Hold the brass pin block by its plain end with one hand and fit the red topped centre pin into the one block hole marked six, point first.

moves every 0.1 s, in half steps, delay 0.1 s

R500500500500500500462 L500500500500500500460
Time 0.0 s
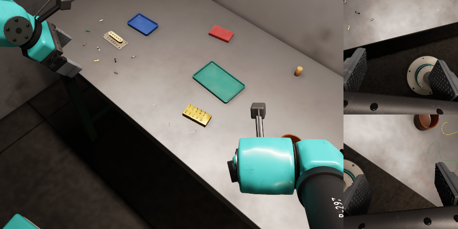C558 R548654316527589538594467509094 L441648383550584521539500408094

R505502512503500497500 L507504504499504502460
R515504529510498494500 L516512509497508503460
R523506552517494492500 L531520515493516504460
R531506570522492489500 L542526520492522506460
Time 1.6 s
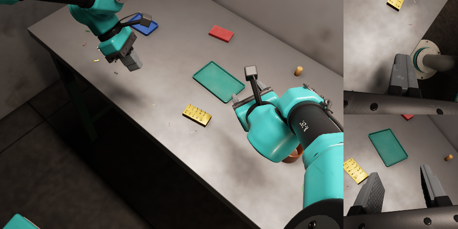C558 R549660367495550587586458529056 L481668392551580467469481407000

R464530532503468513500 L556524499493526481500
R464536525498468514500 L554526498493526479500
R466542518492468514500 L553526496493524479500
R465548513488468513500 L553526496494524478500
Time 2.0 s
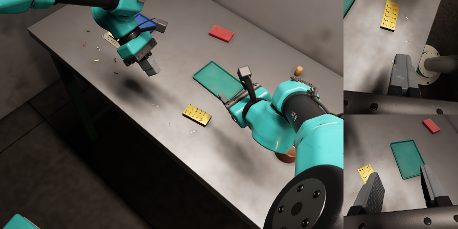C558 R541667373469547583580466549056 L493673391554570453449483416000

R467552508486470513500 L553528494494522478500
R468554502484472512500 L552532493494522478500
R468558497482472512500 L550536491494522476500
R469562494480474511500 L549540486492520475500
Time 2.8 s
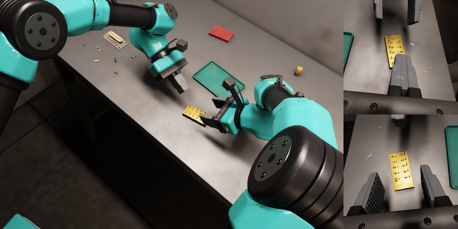C558 R528691373434556550558496582056 L514688386555546430423497437000

R493520496494494500500 L514516495498504493500
L505506497499502498500
hold
R500500500500500500500
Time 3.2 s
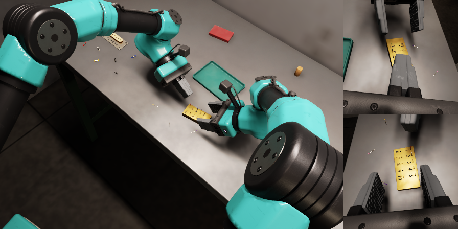C558 R527695372431557545554500584056 L516691385555542428420500439000

L500500500500500500514
R499502502 L501502498
R501506504 L504502495
R500512508 L508504492
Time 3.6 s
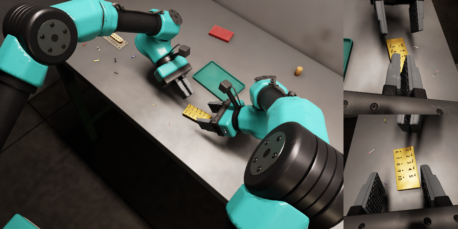C558 R527695372431557545554500584056 L516691385555542428420500439011

R497516510 L511506491
R497518510 L511506489
R498518508 L509506490
R501516504 L506508491
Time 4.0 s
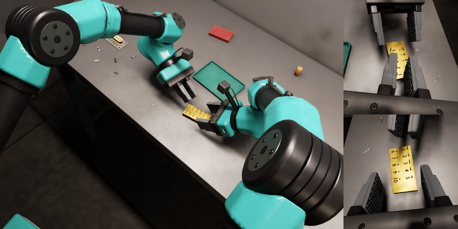C558 R527699374431557545554500584056 L519692383555542428420500439014

R499512502 L504508495
R500508500 L502506499
hold
hold
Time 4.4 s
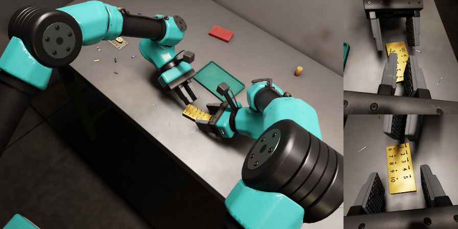C558 R527701375431557545554500584056 L519694382555542428420500439014

R500500500500498500460
R500500500500498500460
R500500500500500500460
R500500500500500500460
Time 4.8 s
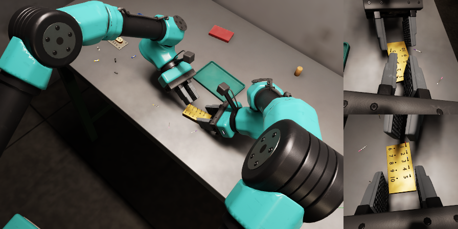C558 R527701375431557544554500584040 L519694382555542428420500439014

R500500500500500500490
R500500500500500500490
R500500500500500500490
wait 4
L501504498500500500497
L501506498
L500510500
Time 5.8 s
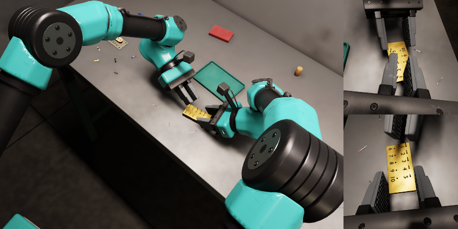C558 R527701375431557544554500584040 L519694382555542428420500439011

L499512502
L500510500
L500506500
L500504500
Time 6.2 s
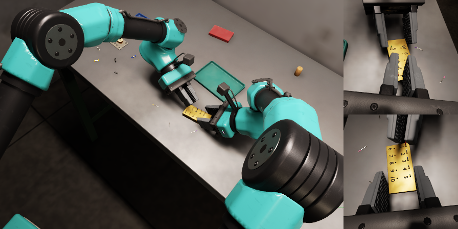C558 R527701375431557544554500584040 L519696382555542428420500439011

hold
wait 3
L500500500499500502500
L499502502
hold
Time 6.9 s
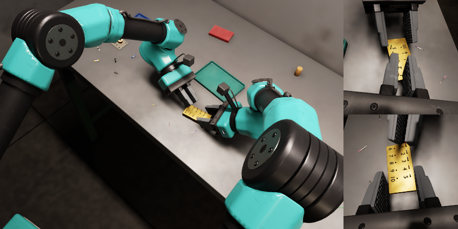C558 R527701375431557544554500584040 L519697382555542428420500439011

hold
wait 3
L500500500500500500497
hold
hold
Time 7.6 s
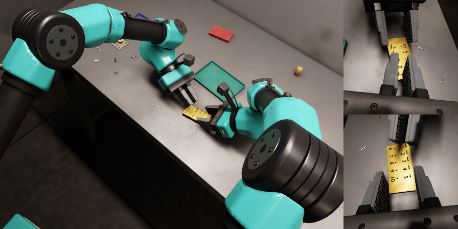C558 R527701375431557544554500584040 L519697382555543428420499439007

L500500500500500500497
hold
hold
hold
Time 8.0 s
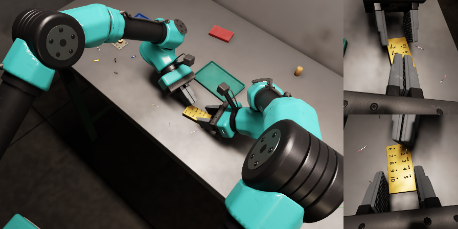C558 R527701375431557544554500584040 L519697382555543428420499439001

hold
L500498500
L501496498
L501492498
L500490500
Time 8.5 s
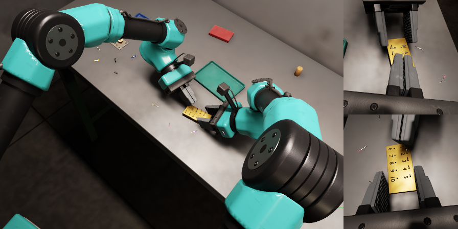C558 R527701375431557544554500584040 L519696382555543428420499439001

L500490500
L500490500
L499492498
L496494493
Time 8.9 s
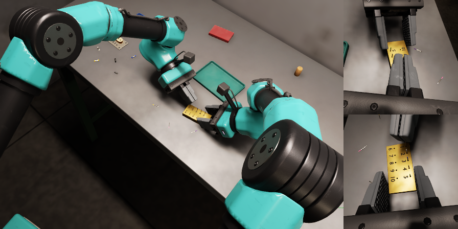C558 R527701375431557544554500584040 L519694382555543428420499439001

L493496488
L492498485
L491500487
L493502488
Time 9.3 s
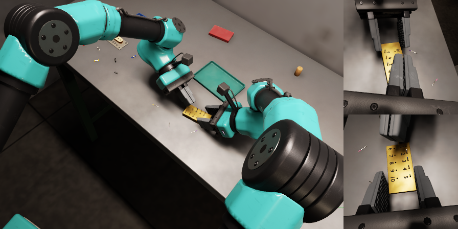C558 R527701375431557544554500584040 L518693379555543428420499439001

L494502492
L497502495
hold
hold
hold
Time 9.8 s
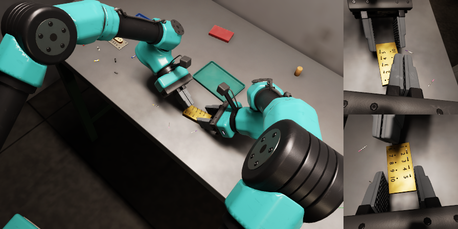C558 R527701375431557544554500584040 L517694378555543428420499439001

hold
L498502499
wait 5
L502500501
hold
L502502501
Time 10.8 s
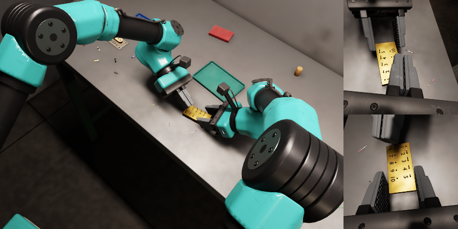C558 R527701375431557544554500584040 L516694378555543428420499439001

hold
hold
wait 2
L498498501
L498498501498500499500
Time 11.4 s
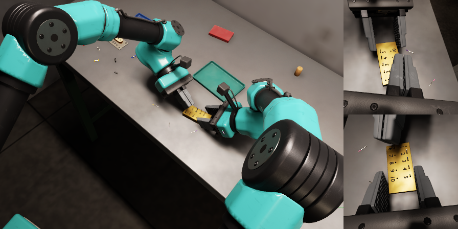C558 R527701375431557544554500584040 L517694378555543428420499439001

hold
L500500500
hold
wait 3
L500502500498500499500
